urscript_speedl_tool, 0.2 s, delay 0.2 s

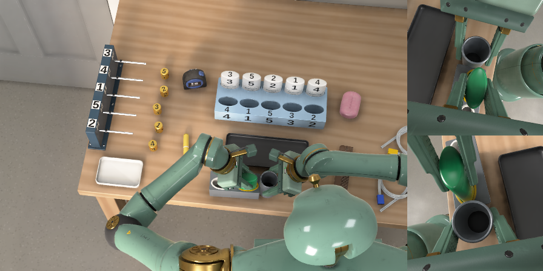R 138 1656 647, -55 83 5, 8 0 100, 49. L 81 1620 644, 52 85 -5, -8 0 -100, 27. Camera 1711, -2 90 43, 100 3 0

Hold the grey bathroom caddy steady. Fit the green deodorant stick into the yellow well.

speedl(in_tool([0.000, 0.000, 0.000, 0.00, 0.00, 0.00]), a=5) # right
rq_move(166) # right
speedl(in_tool([0.000, 0.000, 0.000, 0.00, 0.00, 0.00]), a=5) # left
rq_move(115) # left
